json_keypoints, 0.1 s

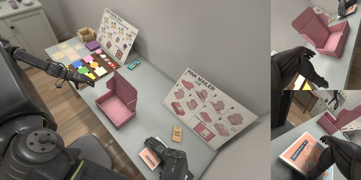R 400 -368 26, 0 0 -100, 0 100 0, 81, tips 13 -31 89, 17 110 90, 3 111 91, -11 111 88, -26 105 71. L 323 185 127, 11 -7 -99, -84 52 -13, 81, tips 13 10 103, 18 -89 104, 4 -90 105, -10 -90 102, -23 -88 86. Base. Camera 186 -382 858, 41 39 -82, 74 -67 5
{"right": {"points": [400.2, -368.8, 145.6, 399.6, -418.7, 25.5, 400.0, -318.1, 25.8], "thumb": [12.7, -31.3, 89.2], "index": [17.4, 110.4, 90.0], "middle": [3.3, 110.9, 91.0], "ring": [-10.9, 110.9, 87.8], "little": [-25.8, 104.6, 70.6]}, "left": {"points": [309.6, 193.7, 246.4, 280.9, 211.5, 120.7, 365.5, 158.8, 134.3], "thumb": [12.8, 10.1, 103.0], "index": [17.6, -89.4, 104.1], "middle": [3.5, -89.6, 105.0], "ring": [-10.4, -89.8, 102.4], "little": [-23.4, -87.6, 85.9]}, "base": [0.0, 0.0, 0.000]}

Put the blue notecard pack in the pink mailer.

{"right": {"points": [399.7, -368.6, 142.6, 399.4, -418.8, 22.6, 399.7, -318.2, 22.6], "thumb": [12.8, -31.5, 89.0], "index": [17.4, 110.6, 89.9], "middle": [3.3, 111.0, 91.2], "ring": [-10.9, 111.0, 87.7], "little": [-26.0, 105.2, 69.5]}, "left": {"points": [309.8, 193.7, 246.3, 281.0, 211.5, 120.7, 365.6, 158.8, 134.1], "thumb": [11.9, 9.8, 103.7], "index": [17.9, -90.0, 104.0], "middle": [3.3, -89.7, 105.8], "ring": [-10.4, -89.4, 102.3], "little": [-23.3, -87.2, 86.0]}, "base": [0.1, 0.0, 0.000]}
